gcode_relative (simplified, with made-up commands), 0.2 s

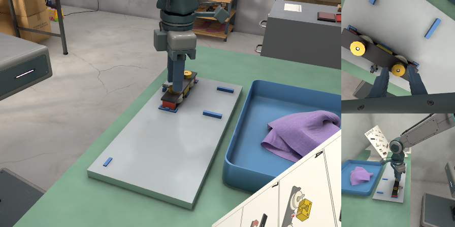R 540 235 69, 0 0 -100, 71 -71 0, 32. Camera 844 -314 394, -41 73 -55, 86 51 3

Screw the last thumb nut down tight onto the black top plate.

G91 G1 X-2.0 Y-1.3 Z27.0
